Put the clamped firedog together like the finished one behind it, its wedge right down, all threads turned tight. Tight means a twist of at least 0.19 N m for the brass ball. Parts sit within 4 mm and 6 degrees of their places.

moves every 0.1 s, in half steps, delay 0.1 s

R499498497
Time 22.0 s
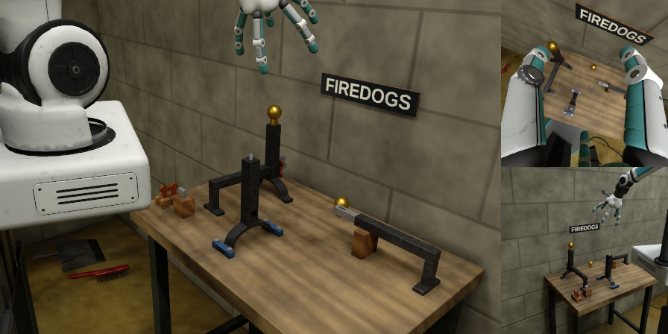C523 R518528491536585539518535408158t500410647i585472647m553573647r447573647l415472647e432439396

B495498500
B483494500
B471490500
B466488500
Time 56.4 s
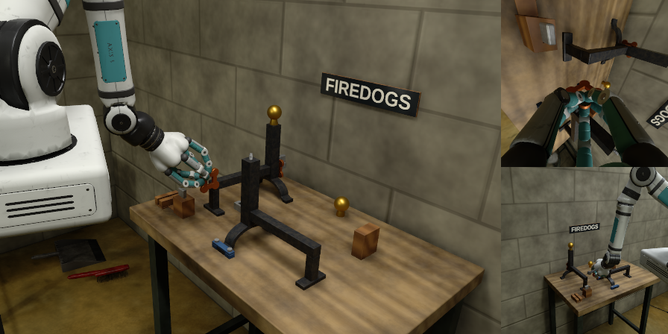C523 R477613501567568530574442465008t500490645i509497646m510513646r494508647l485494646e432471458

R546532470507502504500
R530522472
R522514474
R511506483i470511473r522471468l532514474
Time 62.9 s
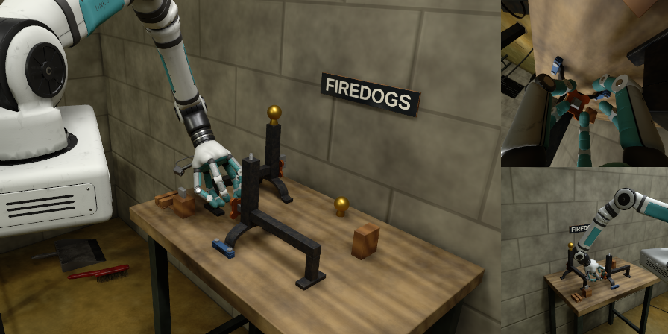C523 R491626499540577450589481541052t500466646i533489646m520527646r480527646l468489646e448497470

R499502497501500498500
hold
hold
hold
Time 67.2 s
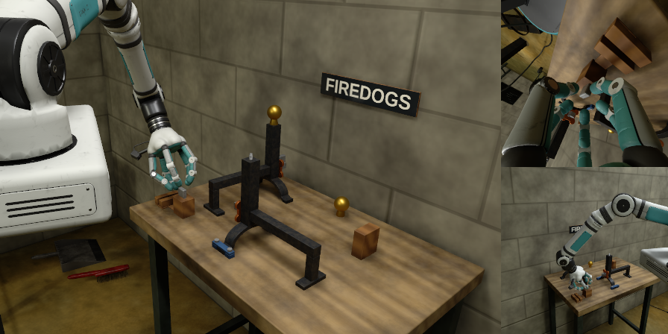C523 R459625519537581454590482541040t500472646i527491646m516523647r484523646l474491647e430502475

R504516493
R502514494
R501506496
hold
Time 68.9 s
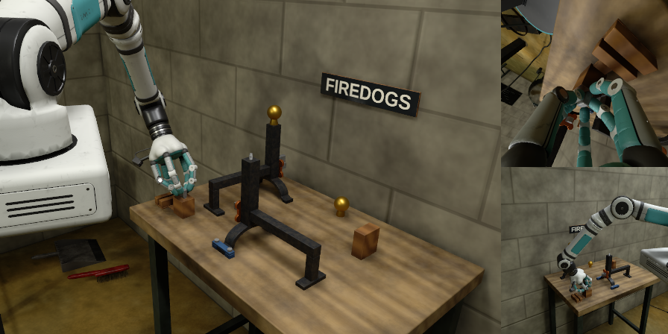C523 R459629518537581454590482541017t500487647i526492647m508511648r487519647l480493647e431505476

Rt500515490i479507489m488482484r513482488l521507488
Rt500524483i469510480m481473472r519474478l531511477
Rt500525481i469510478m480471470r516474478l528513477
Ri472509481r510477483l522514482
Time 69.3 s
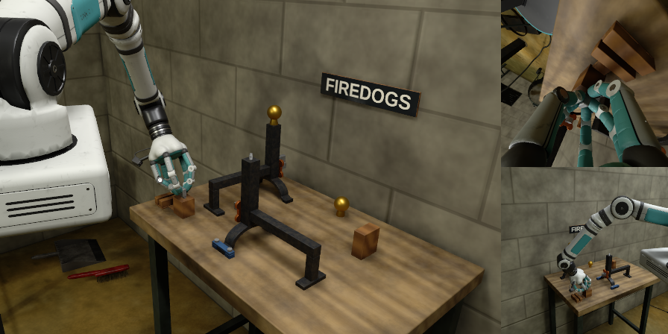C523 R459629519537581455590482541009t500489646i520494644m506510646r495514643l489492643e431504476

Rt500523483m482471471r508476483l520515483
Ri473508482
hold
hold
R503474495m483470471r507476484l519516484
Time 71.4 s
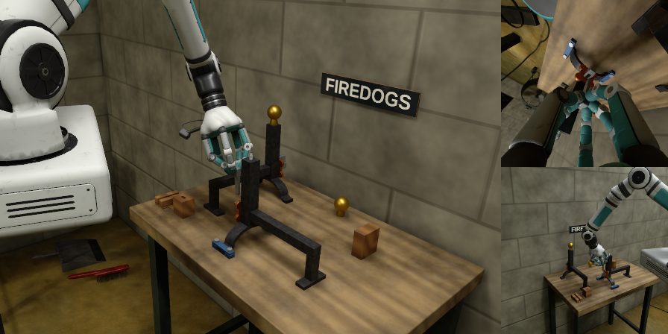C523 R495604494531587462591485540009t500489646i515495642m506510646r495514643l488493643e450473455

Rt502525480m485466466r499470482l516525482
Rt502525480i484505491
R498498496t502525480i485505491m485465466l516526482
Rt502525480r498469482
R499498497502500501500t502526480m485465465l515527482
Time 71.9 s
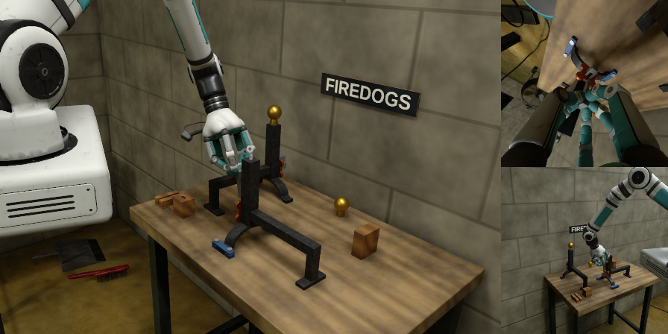C523 R496604493531587462591485540009t500489645i515495642m506510646r495514643l488493643e451473455

Rt502526480r497469482
Rt502526480i486505492l515528482
Rt502526480
Rt502526480m485464464l514529482
Rt502526479
R497496498t502526479
Rt502526479l513530482
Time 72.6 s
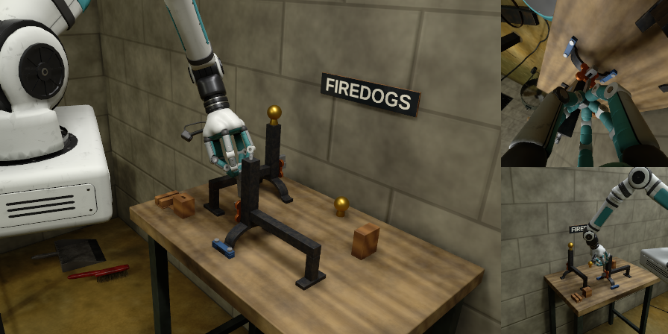C523 R496604493531587462591486540009t500489645i515495642m506510646r495514643l488493643e451472455

Rt502526479i487505493m486464463
Rt502526479l513531482
R499498497t502526479m486463463l512531482
R502504494t502526479
R503512488503500499500t502526478
R504518486t502527478m486463462
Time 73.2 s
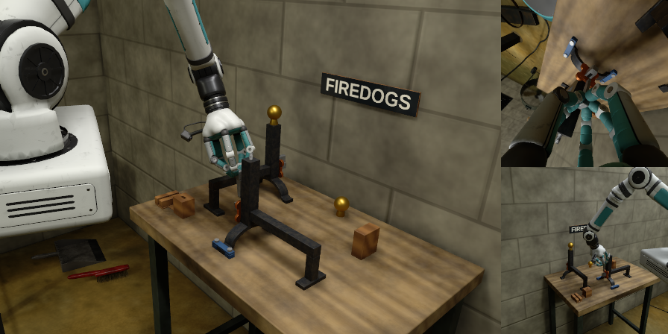C523 R496605493531587462591485540009t500489645i515495642m506510646r495514643l488493643e451473455

R501518491501500498500t502527479i488505494
R499516497t502527479
R499514497t502527479
R499518497t502527478
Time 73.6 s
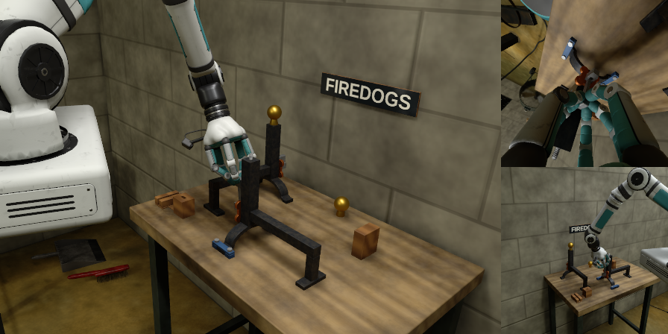C523 R497609491531588463590484540009t500489645i515495642m506509646r495514643l488493643e452474456

R499522497t502527478
R499524497t502527478
R501526496t502527478
R501526496t502527478i489505495
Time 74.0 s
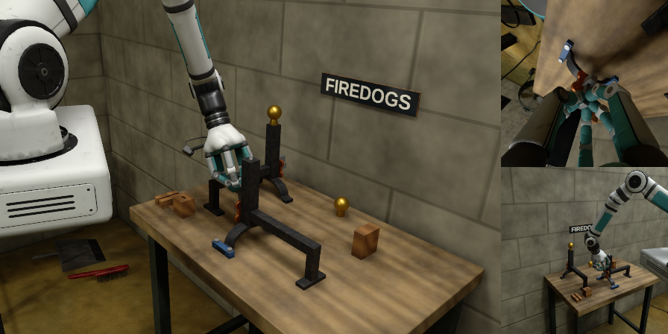C523 R497614491531588463590484540009t500489645i515495642m506509646r495514643l488493643e453478458

R499522497t502527478
R498518496t502527478
R499516497t502527477
R499510497t502527477
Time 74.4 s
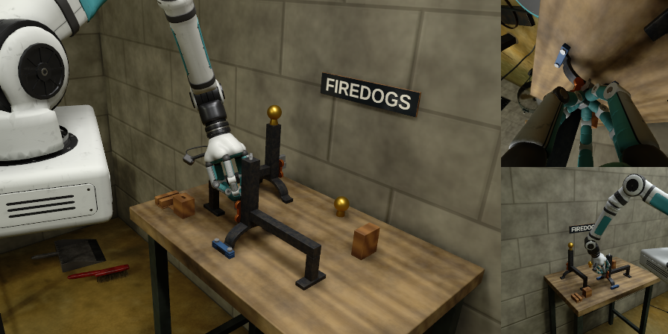C523 R497620491531587463590484540009t500489645i515495643m506510646r494514643l488493643e454482460

Rt502527478i488504494
Rt502527478
Rt502527478
R498508496t502527478
Rt503527478
Rt503527478m486463462
Rt503527478
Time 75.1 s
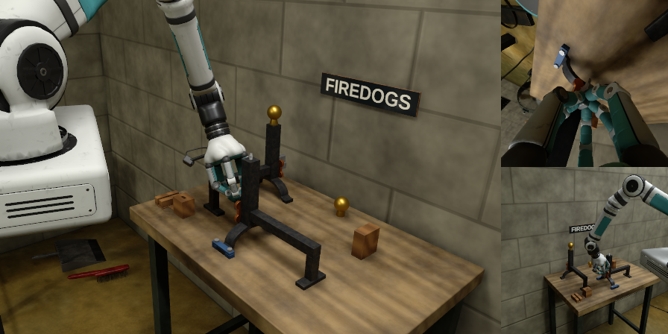C523 R497620491532587463590484540009t500489645i515496643m506510646r494514643l488493643e454482460

R499508497t503528478
Rt501515490i494502497m490478483r502483491l511513492
Rt500500499i499500500m500499500r500499500l501500500
R497506498t500499500i501500500m501500500r499500500l499500500
Rm501500500r499500500l499500500
R498502496t500500499i502499500r500500499
R499498497t500499499i502499500m500500499r500500499l499501499
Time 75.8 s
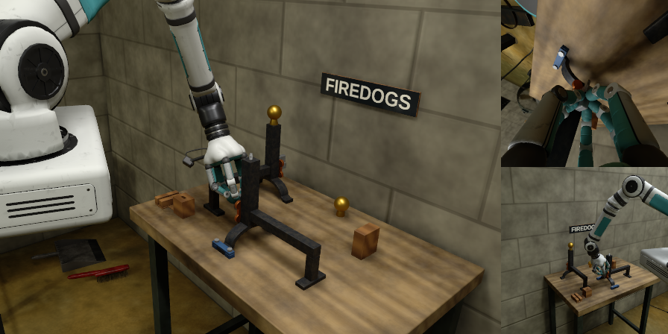C523 R497621491531587463590484540013t500487646i516496643m507512647r493516644l486491644e454482460

R499496497t500495500i505498501m503503499r497503500l495500500
R498494499t500487500i511496502m508510499r491508501l487499501
R494488501t500488501i510496503m509510500r489509503l485499503
R491478506t500493501m506507500r493505502l491499502
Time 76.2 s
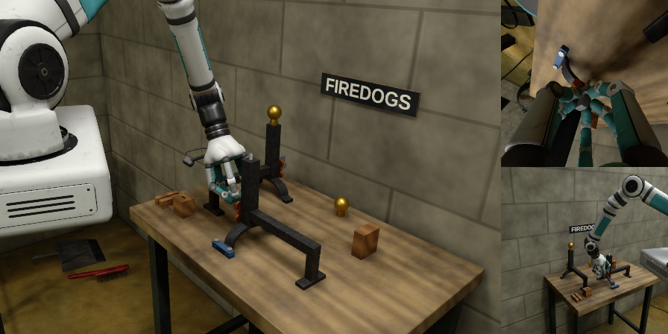C523 R497620491531588463590484540028t500478645i523493644m512517646r488521644l479491644e454482460

R489470509m502503501r497501502l496500502
R488466511i500500501m500500501r500498501l501501501
R491474506l502501501
R494488501i498501500r502497500l503501500
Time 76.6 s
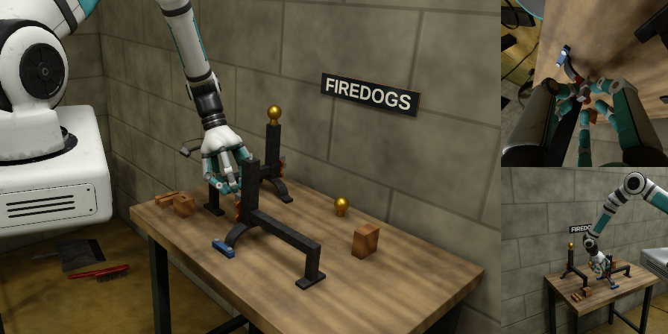C523 R495614494531588463590484540038t500474646i527491646m515521647r483523647l473491646e452479459

Ri497501500r501498500
R499498497i498501500
hold
hold
R507496519501488506500t500496500i504499500m503503500r498503500l497499500
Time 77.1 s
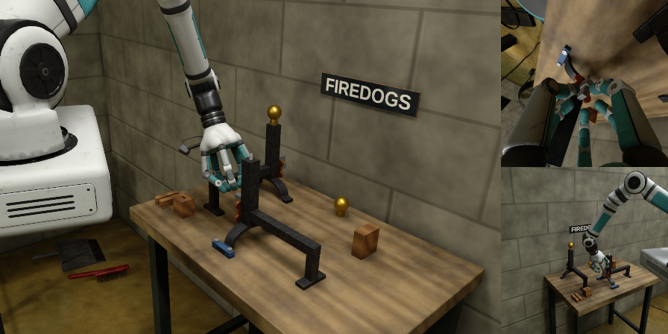C523 R495614494531588463590484540036t500474646i525492646m515521647r485521647l475492646e452478459

R515494539502476511500t500492500i507498500m505506500r496506500l493498500
R525494553503466514500t500490500i510497500m506509500r494508500l490497500
R533496555502458518500t500492500i508497500m505508500r495507500l491497500
R543500548503454521500m503505500
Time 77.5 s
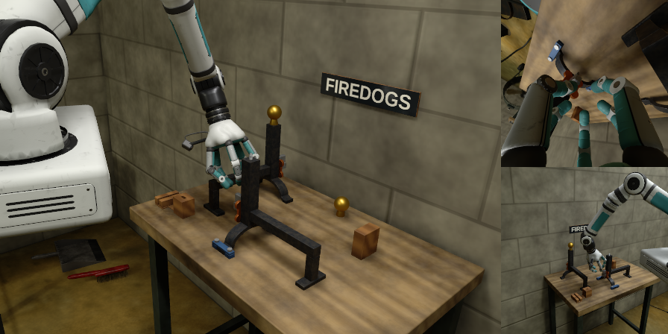C523 R498613502531590469584490553049t500467646i531490646m519526647r481526647l469490646e453480459

R552506534506454523500
R568514516509454523500l499500500
R582520504509454523500
R594522495511452519500
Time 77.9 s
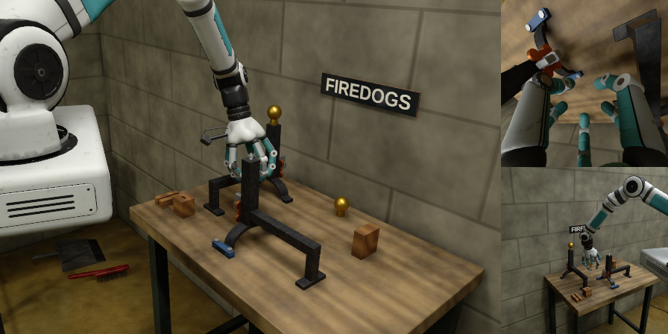C523 R509615510523595482562500578059t500462646i536488646m522531647r478530647l464488646e461483458

R600522494512450515500
R601520495511448509500
R602516498510448507500
R600510501509448501500
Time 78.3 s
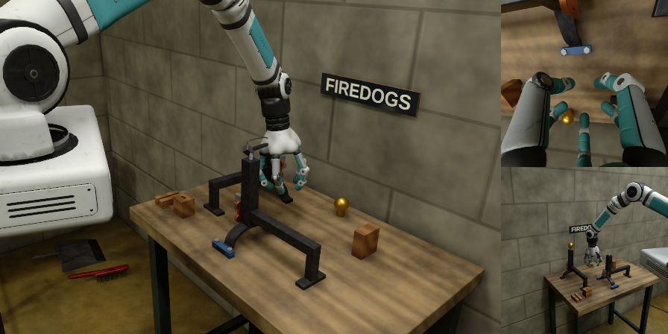C523 R531620510516599496530499595059t500462646i536488646m522531647r478530647l464488646e474490453

R597506506509448497500
R590500509509448494500
R585498508507448490500
R575502509505454489500
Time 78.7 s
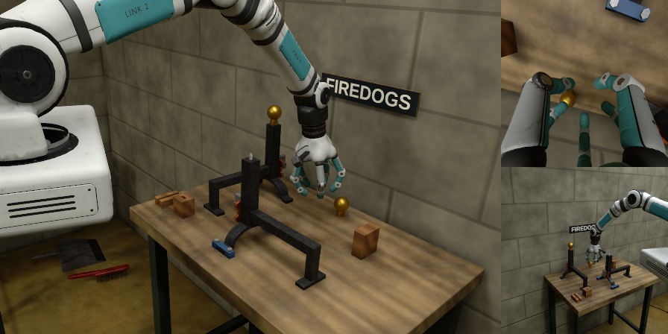C523 R552622512515599508492493599059t500462646i536488646m522531647r478530647l464488646e484500449

R561512509504464491500
R539522506502478494500
R518528505502490497500
R504518501
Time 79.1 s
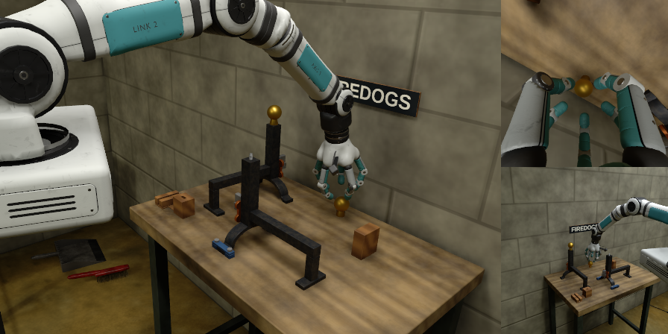C523 R566626515518597515464493593059t500462646i536488646m522531647r478530647l464488646e490512448

hold
hold
hold
hold
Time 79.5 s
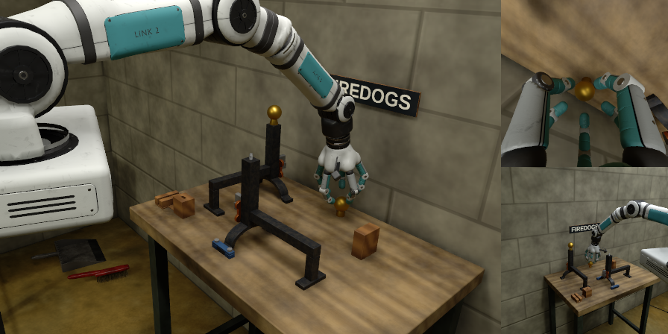C523 R566628515518597515464492593059t500462646i536488646m522531647r478530647l464488646e490513448

R502514504
R506532509t500501500i499500500m499498500r501498500l501500500
R506538506t500504500i497501500m498497500r502497500l504501500
R505530503t500506498i491503497m494492497r506492497l509503497
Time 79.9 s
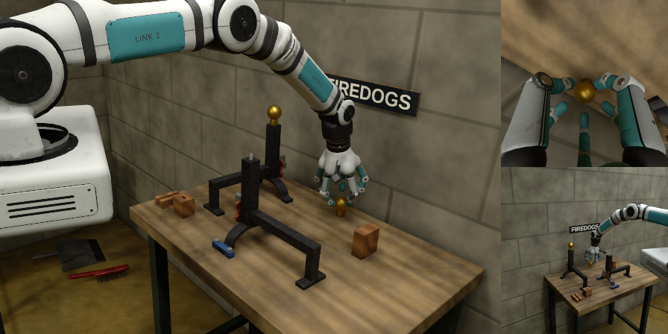C523 R567633516518597515464492593058t500463646i535488646m522530647r478529647l464488646e490520449

R502516501t500500501i499500500m499499500r501499500l501500500
Rt500499500i500500501m500499500r501500500l500500501
Rt500508498i490503497m494491496r507491496l510503497
Rt500501501i500500501m500500501r500500501l500500501
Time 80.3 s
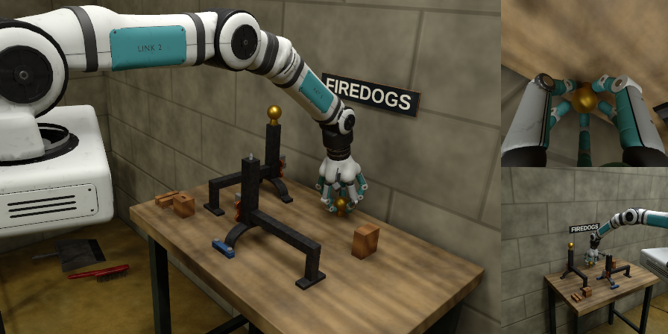C523 R568636517518597515464492593051t500465646i532489646m519527646r481526646l468490646e490523449

Rt500502501i499501501m499499501r500499501l501500501
Rt500502501i503499502m503504502r500500502l501500502
Rt500505500r502497501
Rt500505500l505502500
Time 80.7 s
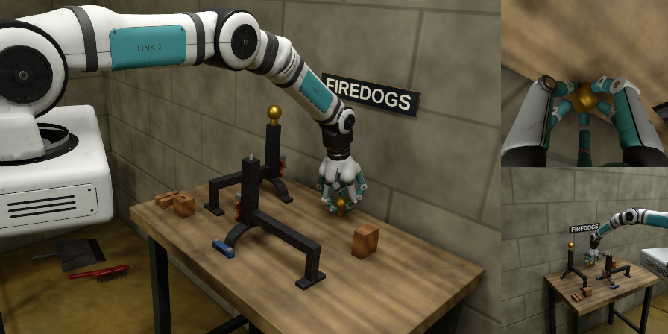C523 R568636517518597515464492593044t500469647i530490647m518524646r483523646l471490647e490523449

Rt500499500i501500500r503496500l505502500
Rt500499500r503496500l505502500
Rr500499500l503501500
Rt500512496i485505494m492489495r508488493l513504493
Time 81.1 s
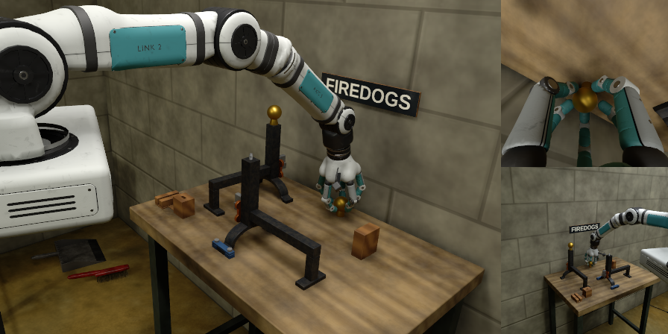C523 R568636517518597516464492593042t500470647i530490647m519526646r486520647l476492647e490523449

Rt500522490i472509486m484478487r515478484l525508484
Rt500523487i470509482m483476483r517476480l528509480
Rt500518490i476507487m488483489r514480485l522506486
Rt500517491l521505487
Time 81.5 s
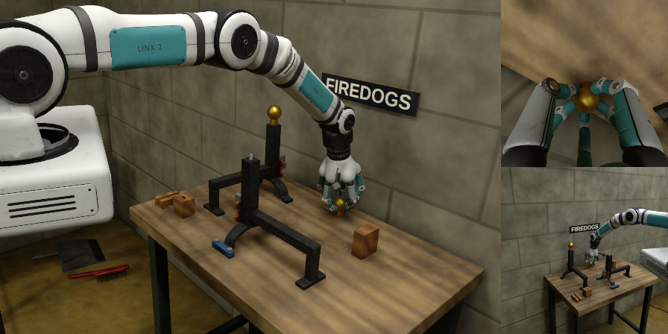C523 R568636517518597515464492593034t500474646i527492646m516522644r487518645l479494645e490523449

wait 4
R499494497
hold
hold
R493468493500494500500
R484440485500488500500
R468424469501474503500t500519490i474507485m487481488r514479485l522505487
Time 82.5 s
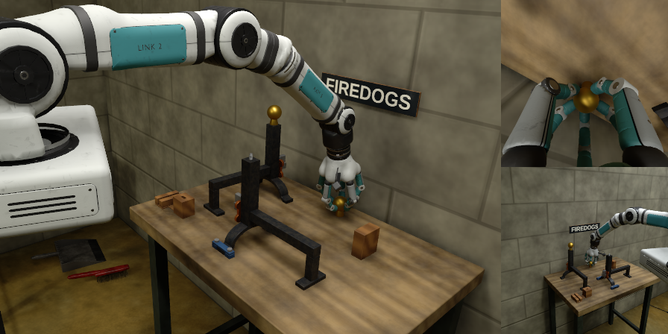C523 R568635517518597516462492592034t500474646i527492646m516522644r487518645l479494645e490521449

R450426453500462507500t500520489i472507484m486480487r515478483l524506486
R440424441503458507500t500522487i469508481m484477484r517475480l527506482
R433422434506456506500t500524485i466509478m482475481r519473477l530507479
R429422429506456506500l530507480
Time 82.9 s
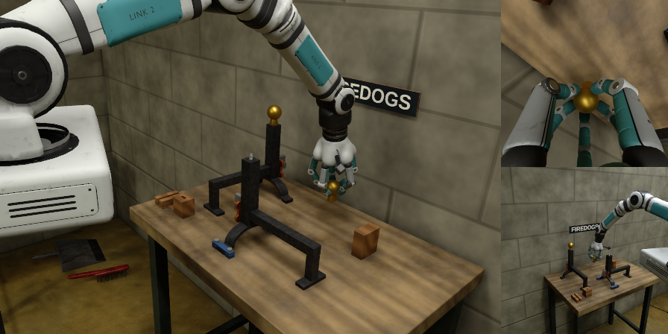C523 R558619508511597520441490580034t500474646i527492646m515522644r487518645l479494645e488496443

R430420432505456503500t500524486
R427416444504452501500
R422412458504450498500
R416414471502448497500
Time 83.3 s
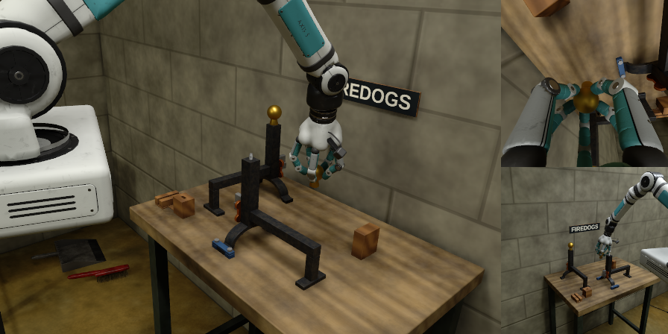C523 R543602495502596526418486556033t500475645i527492645m515522644r487518645l480494645e481474433

R411418475499446497500
R406424472498448496500
R404430468498450496500
R407442467497454498500
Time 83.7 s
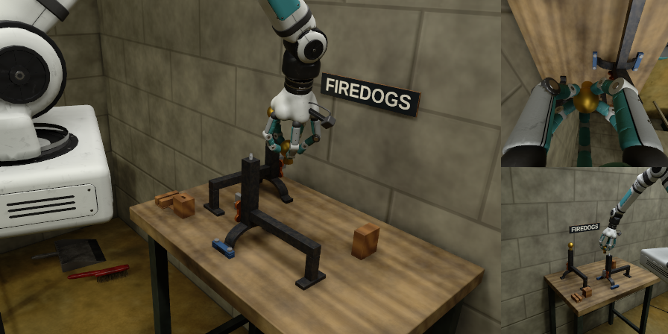C523 R524585489495596526403489521033t500475645i527492645m515522644r487518645l480494645e467458424

R420454469497460498500
R443476474498470499500
R464492481498482499500
R482500491499492502500i466508478l529507481
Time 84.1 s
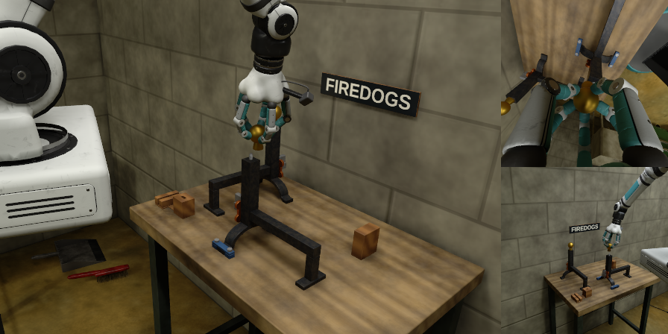C523 R507576483491597523401492493033t500475645i527492645m515522644r487518645l480494645e455449418

R493498496
hold
hold
R498496496
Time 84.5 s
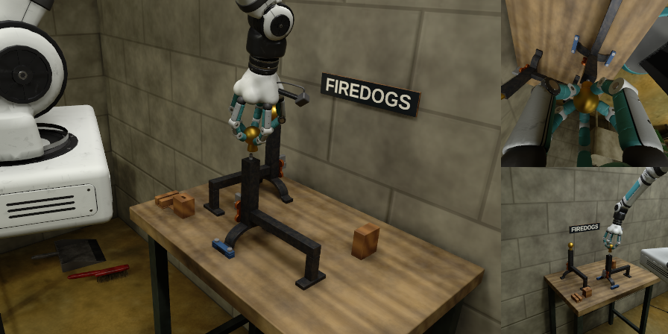C523 R505577482489597522401491489033t500475645i527492645m515522644r487518645l480494645e454448417

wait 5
R499498497m483474481r519474478l529506482
hold
hold
hold
R496502499
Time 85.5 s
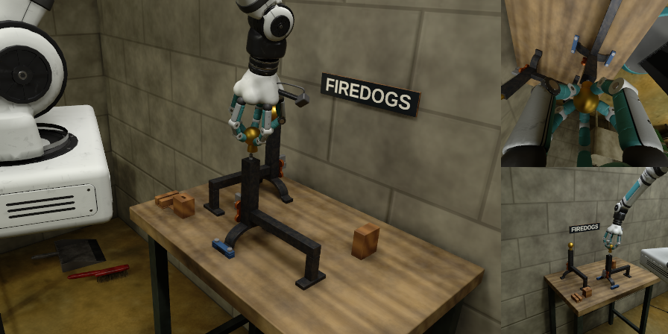C523 R505577482489597522401491489033t500475645i527492645m515522644r487518645l480494645e455449417

R493510503
R495514504
R500510500
R499508497
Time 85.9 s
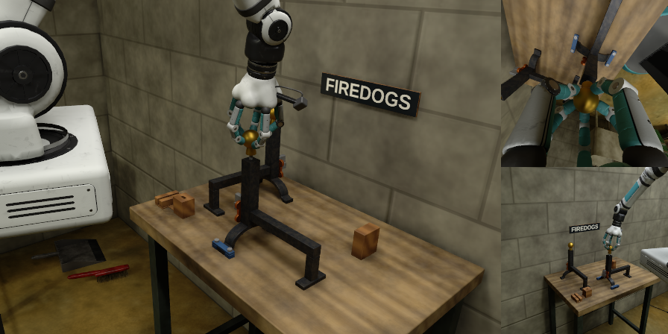C523 R504580483489597522401491489033t500475645i527492645m515522644r487518645l480494645e455449419

R498508496
R498504496501510498500
R498500496500524500500
R496500495500538500500
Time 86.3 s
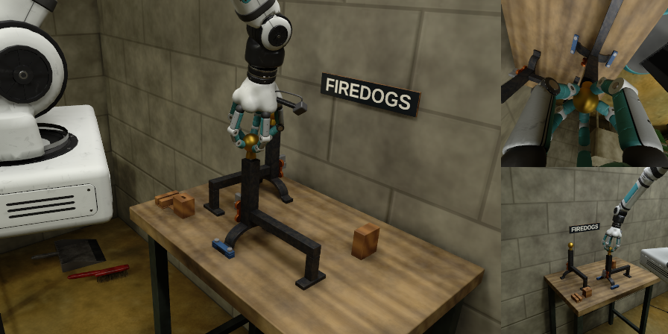C523 R504581483491597523400492495033t500474646i527492645m515521644r487517645l479493645e456450419

R496500495498550499500
R493500496498560499500t499525485i466508477m483475482r519475479l529507482
R493500496501566498500
R493500496500568500500
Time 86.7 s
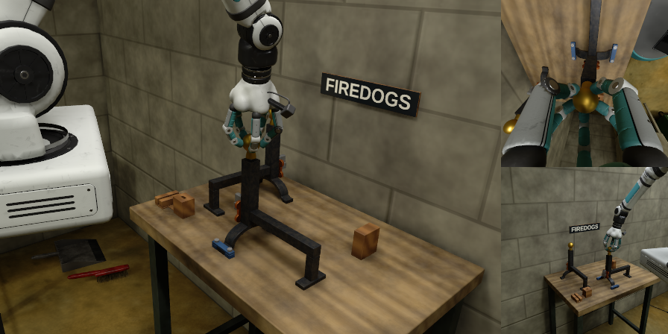C523 R504581483498597524404492527033t500474646i527491645m515521644r487517645l479493645e453448418

R493500496498568499500
R492500497498566499500
R492500497500562500500
R492500497499560502500
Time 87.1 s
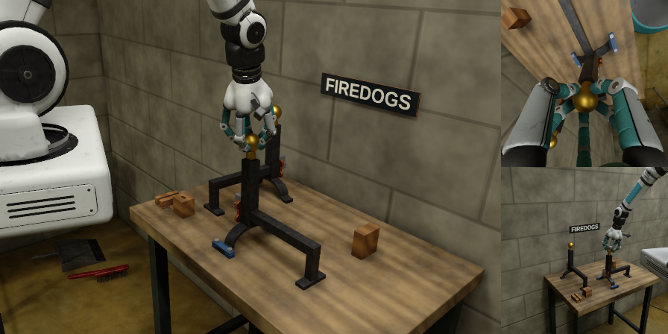C523 R505581483510597522429492570033t500473646i526491645m514521644r487516645l479493645e450447418

R492500497497562501500t499526484m485476482l529508481
R492500497497562501500
R491500499500562500500
R491500499500564500500
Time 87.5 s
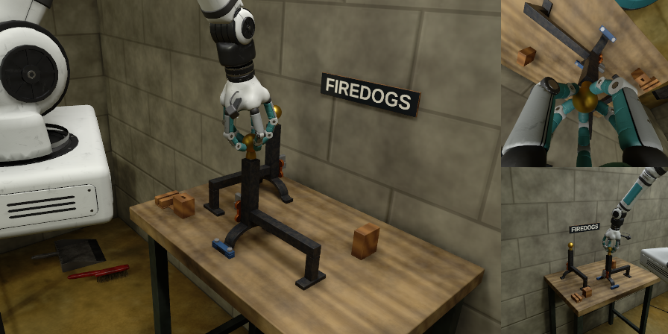C523 R505581483519597515467492594033t500473646i526491645m514520644r486516645l479493646e448447419

R491500499499568502500
R490500501499570502500
R490500501499570502500t499527485i466508478m486477484r520477480
R490500501499570502500t499527485
